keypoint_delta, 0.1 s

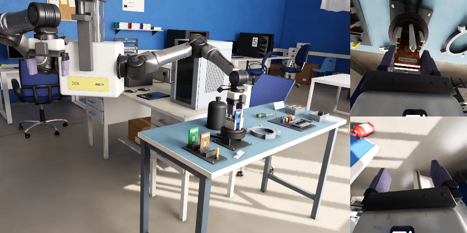R -404 158 932, 0 100 0, 100 0 -2, 94. L 327 397 1408, 0 100 0, 77 0 63, 57. Base. Camera 575, 1 30 95, 100 -5 0

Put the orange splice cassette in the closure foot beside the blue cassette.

R500500500 L500500500511500510488500491 B500500500
